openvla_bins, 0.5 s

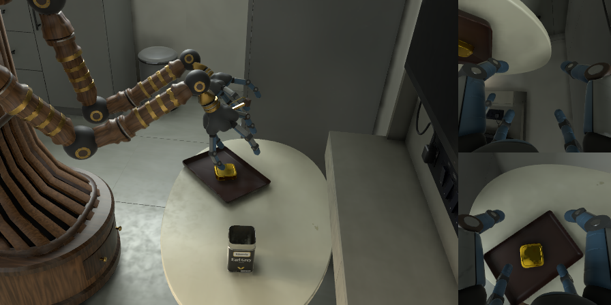R 29 -18 1545, 46 72 52, -60 68 -42, 164, tips 0 -92 179, 91 0 179, 0 92 179, -92 1 179. L 53 -167 1731, 73 68 6, -11 3 99, 146, tips 0 83 179, 82 0 179, 0 -83 179, -83 0 179. Camera 1425, 3 -83 -56

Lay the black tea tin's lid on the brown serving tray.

87 105 90 130 157 87 214 128 128 128 128 128 128 128 128 128 128 128 128 128 128 128 128 128 128 191 128 128 128 128 128 128 128 128 128 128 128 128
